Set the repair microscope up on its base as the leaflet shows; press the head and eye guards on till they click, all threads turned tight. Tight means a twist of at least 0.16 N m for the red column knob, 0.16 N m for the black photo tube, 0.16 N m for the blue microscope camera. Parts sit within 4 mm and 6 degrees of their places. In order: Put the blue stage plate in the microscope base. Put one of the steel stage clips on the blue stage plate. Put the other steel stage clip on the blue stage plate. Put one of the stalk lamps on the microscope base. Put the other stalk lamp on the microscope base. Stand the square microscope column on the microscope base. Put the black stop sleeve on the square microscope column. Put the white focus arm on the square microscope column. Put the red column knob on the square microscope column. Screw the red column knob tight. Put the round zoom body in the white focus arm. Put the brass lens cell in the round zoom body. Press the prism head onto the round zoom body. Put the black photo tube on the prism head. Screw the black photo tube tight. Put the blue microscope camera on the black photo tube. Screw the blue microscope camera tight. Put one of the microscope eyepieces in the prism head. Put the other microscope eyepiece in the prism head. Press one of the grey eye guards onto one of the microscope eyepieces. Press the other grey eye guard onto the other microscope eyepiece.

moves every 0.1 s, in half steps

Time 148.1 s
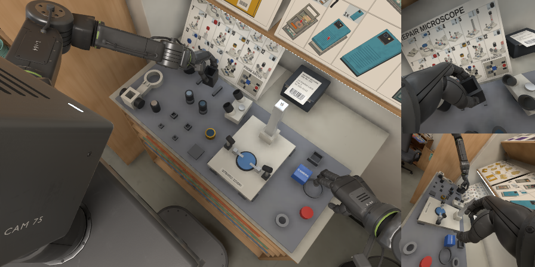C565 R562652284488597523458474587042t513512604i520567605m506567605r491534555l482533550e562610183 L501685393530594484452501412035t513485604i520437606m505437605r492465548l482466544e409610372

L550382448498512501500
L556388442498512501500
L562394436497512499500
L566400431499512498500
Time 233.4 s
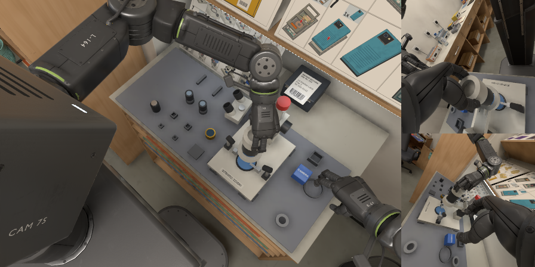C565 R563652284489597523459474588045t512511604i520568605m505568605r492534555l482533550e566592185 L528662324497600503491497600050t512492605i520429605m504429605r492464547l482465543e460600366

L496502500
L496504500
L497504499
L497506499
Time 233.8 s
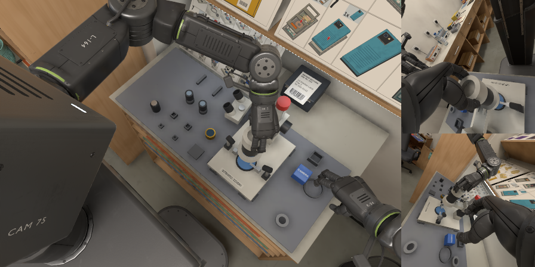C565 R563652284489597523459474588045t512511604i520568605m505568605r492534555l482533550e566592185 L528663324497600503491497600050t512492605i520429605m504429605r492464547l482465543e460600366

L497506499
hold
hold
hold
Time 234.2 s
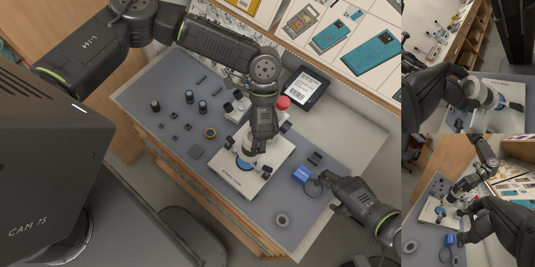C565 R563652284489597523459474588045t512511604i520568605m505568605r492534555l482533550e566592185 L528664324497600503491497600050t512492605i520429605m504429605r492464547l482465543e461601365

hold
L496518498
L497538499
L497546499
L497542499e509522492
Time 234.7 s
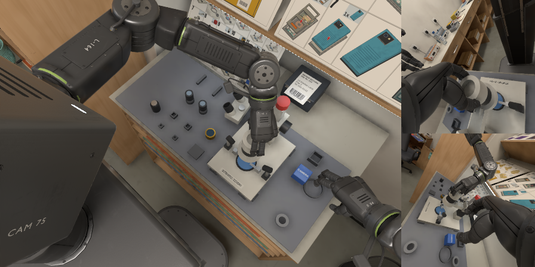C565 R563652284489597523459474588045t512511604i520568605m505568605r492534555l482533550e566592185 L528668324497600503491497600050t512492605i520429605m504429605r492464547l482465543e461604365

L496526500m501519496e510512494
L496512500500500500500
hold
hold
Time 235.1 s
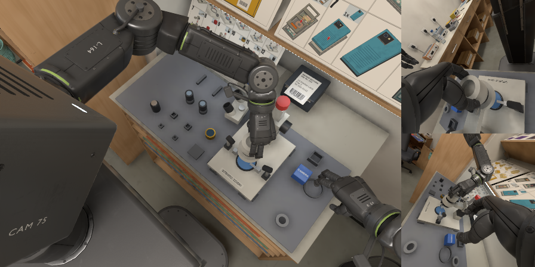C565 R563652284489597523459474588045t512511604i520568605m505568605r492534555l482533550e566592185 L528673324497600503491497600050t512491605i520429605m505428605r492464547l482465543e462606364

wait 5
L497498499499498498500t505462489i497521497
L497502499
L497504499
L497506499
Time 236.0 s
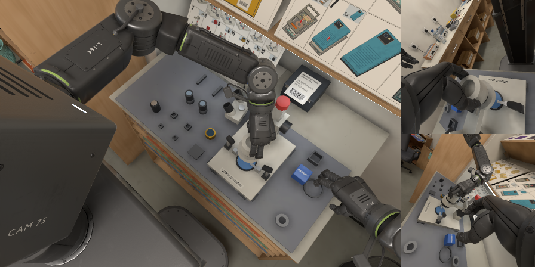C565 R563652284489597523459474588045t512511604i520568605m505568605r492534555l482533550e566592185 L528674324498600503491497600050t513492605i520429605m505429605r492464547l482465543e461606364

L497506499
L497506499
L497510499
L498510501
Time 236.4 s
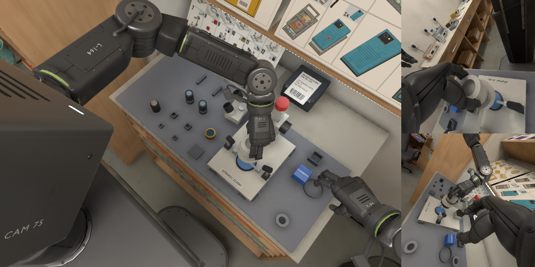C565 R562652284489597523459474587045t512511604i520568605m505568605r492534555l482533550e566592185 L528675324498600503491497600050t514491605i520429605m505429605r492464547l482465543e462607364

L498496501
hold
hold
hold
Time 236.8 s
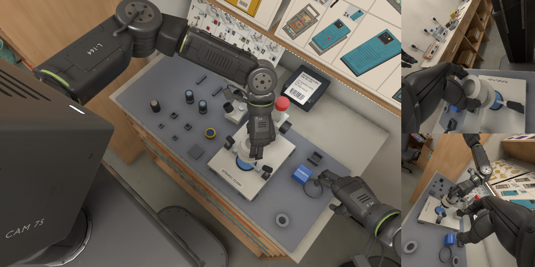C565 R563652284489597523459474588045t512511604i520568605m505568605r492534555l482533550e566592186 L528674324498600503491497600050t514491605i520428605m505429605r492464547l482465543e462607364

hold
hold
hold
Lt501462489
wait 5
L497498499500502500500
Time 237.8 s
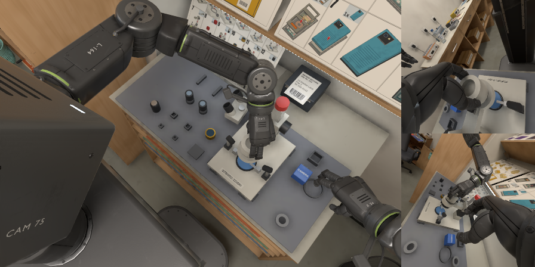C565 R563652284489597523459474588045t512511604i520568605m505568605r492534555l482533550e566592185 L528674324498600503490497599050t513491605i520428605m505428605r492464547l482465543e461607364

L497496499500506500500
L497496499500508500500
L497500499
L497502499
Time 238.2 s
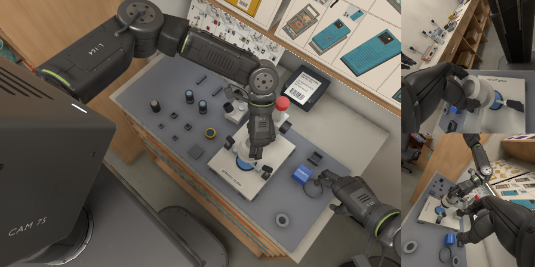C565 R563652284489597523459474588045t512511604i520568605m505568605r492534555l482533550e566592185 L528675324497600503494497600050t512491605i520429605m505428605r492464547l482465543e462607364

L496506498
L496508498
L497508499
L497506499
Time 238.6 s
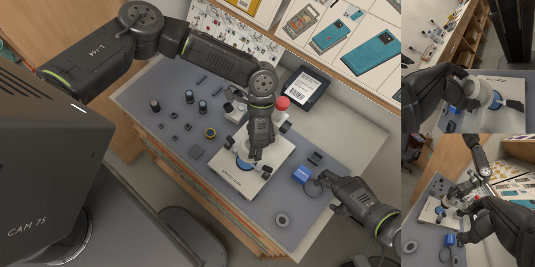C565 R563652284489597523459474588045t512511604i520568605m505568605r492534555l482533550e566592185 L528676324497600503494497600050t512491605i519429605m505428605r492464547l482465543e462608363

hold
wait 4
L498504501t501480497i499511499m500510498
Lt499500500i500501500m500501500
Lt500501500i500499500m500499500
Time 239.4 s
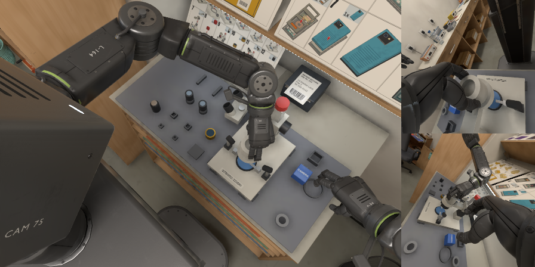C565 R562652284489597523459474588045t512511604i520568605m505568605r492534555l482533550e566592185 L528677324498600503494497600051t513492605i520428605m505428605r492464547l482465543e462609363

L498502501t500501500i500498500m500498500
L498498501t500501500i499498500m500498500
Lt500502500i500497500m500497500
Lt500509499i500491500m500492500r500502502l500502502
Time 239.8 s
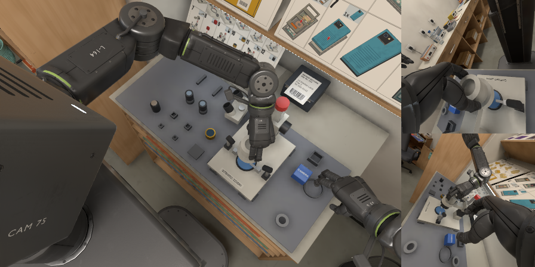C565 R563652284489597523459474588045t512511604i520568605m505568605r492534555l482533550e566592185 L528677324498600503494497600057t512495605i520425605m505425605r492464547l482465543e462609363

L494494499t500506500i500492500m500494500r500502503l500501502
Lt500504500i500496500m500497500r500502506l501502505
L497492499t500499500i500502500m500502500l500501503
L497476499i500504500
